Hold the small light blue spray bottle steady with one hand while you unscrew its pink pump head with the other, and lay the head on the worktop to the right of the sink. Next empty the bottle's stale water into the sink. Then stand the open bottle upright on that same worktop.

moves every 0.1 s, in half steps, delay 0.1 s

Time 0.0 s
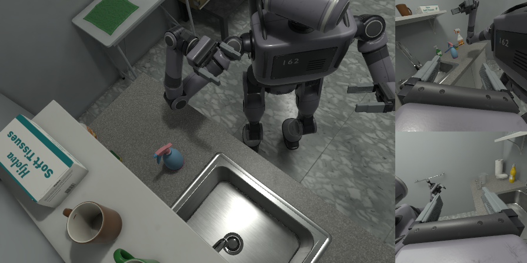C565 R492676373578506437437509423094e435742392 L587711362400507506509543590094e651770394

hold
R497502495503502501500
R489506488509506503500
R477514477519510507500
R465524466528516510500
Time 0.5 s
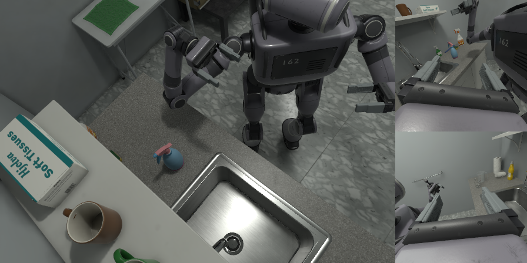C565 R491677372576510436435512425094e434741393 L587711362400507506509543590094e651770394

R455530455537522511500
R446534449542526513500
R440536451546528515500
R438538455546530515500
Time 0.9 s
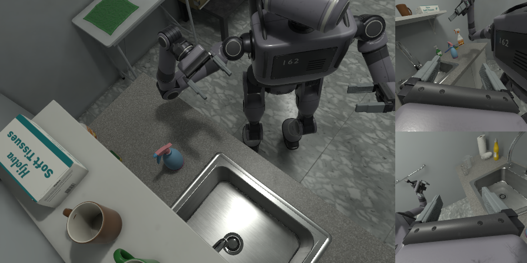C565 R481683362563535431423524441094e429735401 L587711362400507506509543590094e651770394

R447532464541528514500
R457526471533522509500
R461522478526518507500
R462522480524518508460
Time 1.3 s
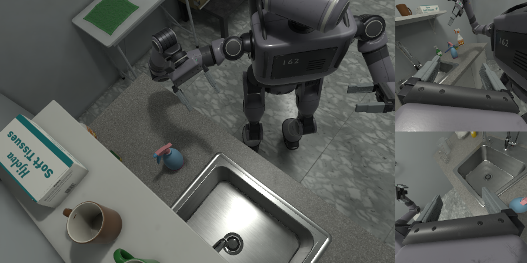C565 R471690355548558434412531464094e423723415 L587711362400507506509543590094e651770394

R453526474531524510460
R444530470539528512460
R441538463544530511467
R435544462547534512500
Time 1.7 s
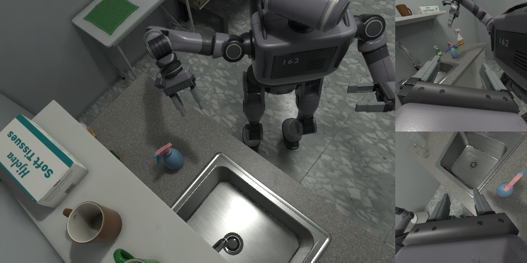C565 R462695350534574442406530484055e424700434 L587711363400507506509543590094e651770394

R432548464547536512500
R429554466546538510500
R423566465544538509500
R421574469544540509500
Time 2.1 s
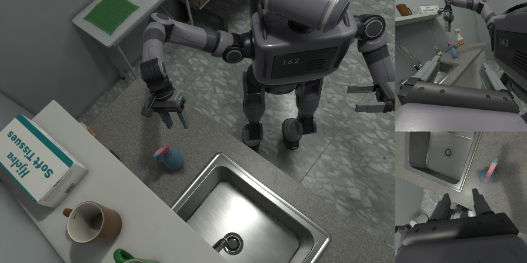C565 R446706341513594468405521521052e432681428 L587711362400507506508543590094e651770394

R424574477543538510500
R428572483538536510500
R443558488527528508500
R462538494518520505500
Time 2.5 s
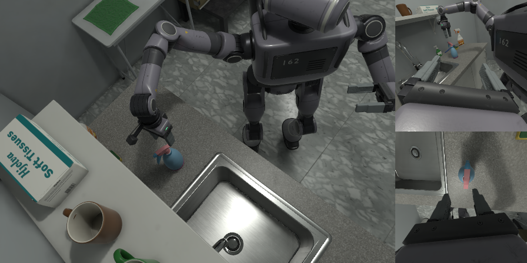C565 R431722336502600494413505550052e439676412 L587711362400507506508543590094e651770394

R480518499508510504500
hold
hold
R500500500500500500500
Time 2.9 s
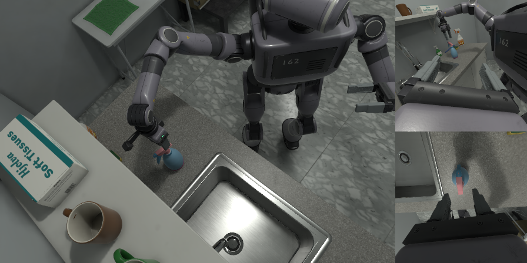C565 R427725336500600500417500555052e440677407 L587711362400507506509543590094e651770394

hold
R500504500
R502524499
R503550498
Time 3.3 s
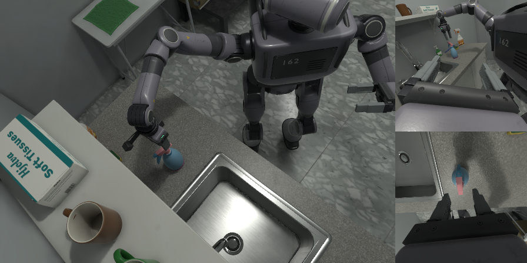C565 R427726336500600500417500555052e440677407 L587711362400507506509543590094e651770394

R503574498
R503582498
R502570499
R502550499
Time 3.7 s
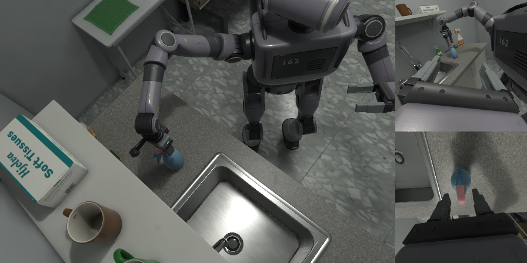C565 R428741335500600500417500555052e437680407 L587711362400507506509543590094e651770394

R502526499
R500510500500502500500
R500500500
R500498500500500500460
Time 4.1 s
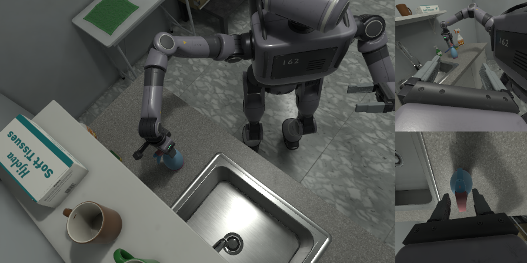C565 R428746335500600500417500556052e436683406 L587711362400507506509543590094e651770394

R500498500500500500460
R500500500500500500460
hold
hold
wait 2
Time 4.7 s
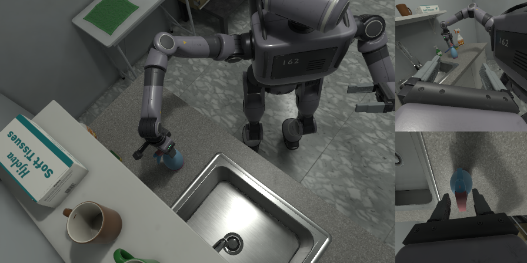C565 R428746335500600500417500556052e436682406 L587711362400507506509543590094e651770394

hold
R500500500500500500477
hold
hold
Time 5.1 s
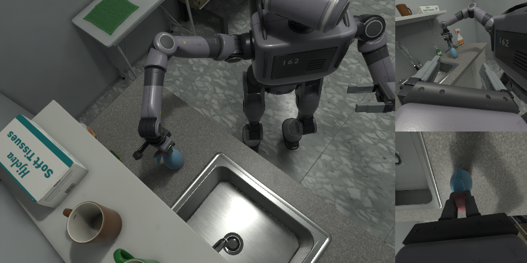C565 R428745335500600500417500556021e436682406 L587711362400507506509543590094e651770394

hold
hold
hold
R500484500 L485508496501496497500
